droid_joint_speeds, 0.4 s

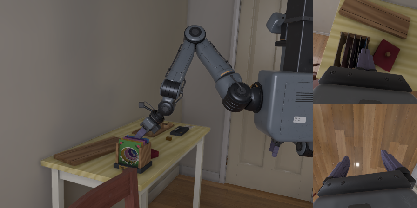R joints 29 -4 6 74 11 -101 93, 595 -243 706, 5 14 -99, 95 -30 0, 94. L joints 142 21 98 140 44 -28 -15, 175 645 930, 31 56 -77, 86 -50 -2, 1. Torso joints 386. Base. Camera -1152 715 1338, 98 -11 -19, -10 -99 4

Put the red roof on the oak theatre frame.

[0.00, 0.00, 0.00, 0.00, 0.00, 0.00, 0.00, 0.00, 0.01, -0.01, -0.01, 0.00, 0.00, 0.01, 0.00, 0.83, 0.000, 0.000, 0.000, 0.000]
